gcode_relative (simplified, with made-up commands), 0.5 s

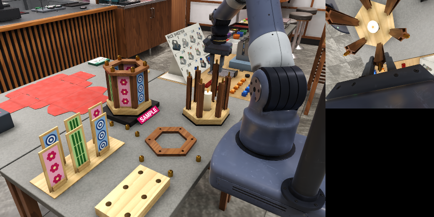R 379 -404 203, 0 0 -100, 100 3 0, 31. Base. Camera -20 666 628, 47 -73 -49, -84 -54 -1

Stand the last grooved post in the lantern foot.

G91 G1 X-1.2 Y-2.7 Z-6.9 A0.1 B-0.4 C0.0 S0.0
